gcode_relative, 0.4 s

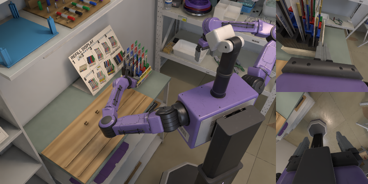R 383 -182 297, 0 0 -100, 0 -100 0, 94. L 595 155 74, 45 -74 -50, -85 -52 0, 3. Base. Camera -520 662 1265, 62 -28 -73, -43 -90 -1

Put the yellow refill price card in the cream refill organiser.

T2 G91 G1 X-0.9 Y-0.7 Z-4.7 A0.8 B-1.1 C0.0 S12.7
